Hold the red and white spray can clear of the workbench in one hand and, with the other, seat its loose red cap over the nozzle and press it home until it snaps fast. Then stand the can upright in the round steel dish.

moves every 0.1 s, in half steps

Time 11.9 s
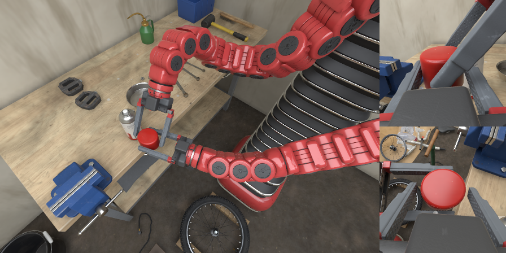C558 R472625314475576441408500539080e525594383 L469625316405499533533500595059e581611297

R505434535495504505500e500466537
R500430546490510508500
R495440557485514510500
R489460565480520513500
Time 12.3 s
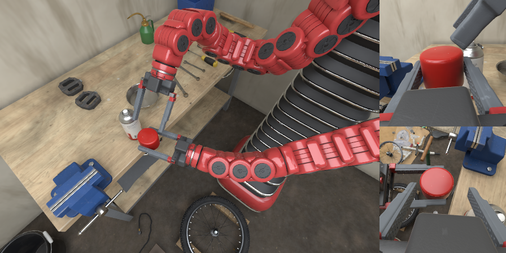C558 R472613322468572439411498545080e527589392 L469625316406499533533500594060e581611297

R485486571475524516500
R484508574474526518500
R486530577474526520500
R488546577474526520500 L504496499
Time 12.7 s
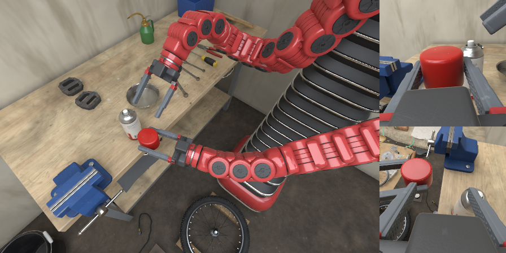C558 R469614336451559435419497558080e540596404 L469625316405499533533500595060e581611297

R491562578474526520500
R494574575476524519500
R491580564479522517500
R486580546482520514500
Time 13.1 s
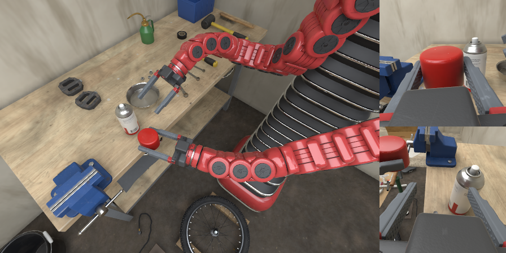C558 R467626349436543436429498570080e557612407 L469625316405499533533500595060e581611297

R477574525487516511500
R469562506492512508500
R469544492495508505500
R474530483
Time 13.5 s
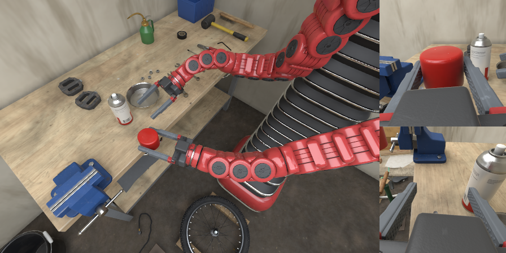C558 R462639351429534438434500575080e559623401 L469625316405499533533500595060e581611297

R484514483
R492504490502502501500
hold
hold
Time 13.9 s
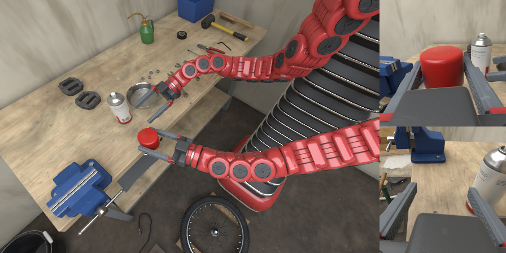C558 R459641349429534439435500576080e557624398 L469625316405499533533500595060e581611297

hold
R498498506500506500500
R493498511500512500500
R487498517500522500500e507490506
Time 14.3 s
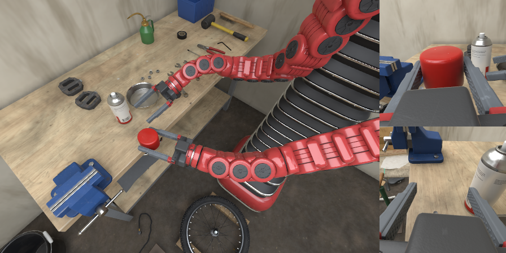C558 R458641350427534441437500578080e558624398 L469625316405499533533500595060e581611297

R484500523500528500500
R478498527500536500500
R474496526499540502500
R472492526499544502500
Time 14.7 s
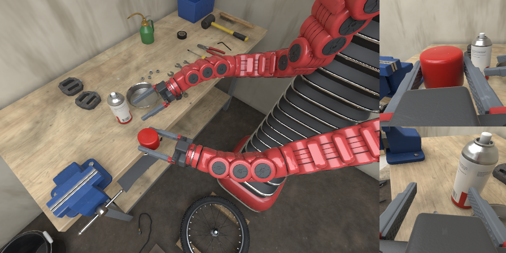C558 R455642354418536455452500588080e559621399 L469625316405499533533501595060e581611297

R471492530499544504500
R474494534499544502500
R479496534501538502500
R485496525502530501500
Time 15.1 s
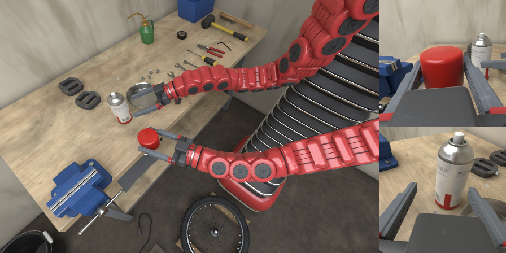C558 R449641359409534478477500597080e560629384 L469625316405499533533500595060e581611297

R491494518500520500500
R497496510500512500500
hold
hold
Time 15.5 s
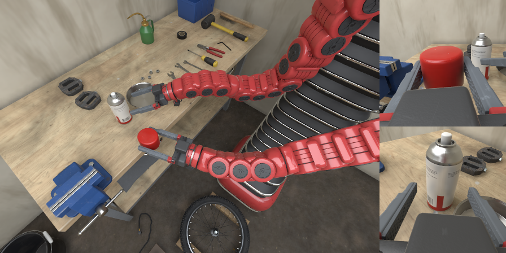C558 R447641362407534490489500599080e559630377 L469625316405499533533500595060e581611297

R502496501
hold
R500496500 L504494499
R490502497 L504482501
R476506496 L505468503
